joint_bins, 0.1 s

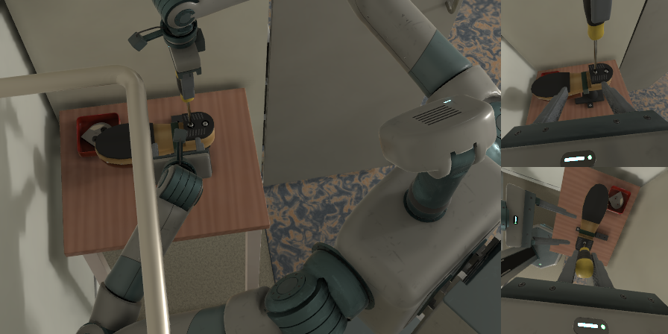R joints 102 9 -89 83 101 -94 11, 613 40 347, 0 1 -100, 90 -44 0, 31. L joints 42 42 -48 136 -142 79 37, 576 111 218, 61 -41 -68, -56 -83 0, 84. Torso joints 711. Base. Camera -95 530 1586, 34 -33 -88, -68 -73 1

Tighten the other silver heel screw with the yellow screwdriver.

130 128 125 128 130 130 168 0 128 128 128 128 128 128 128 168 128 128 128 128
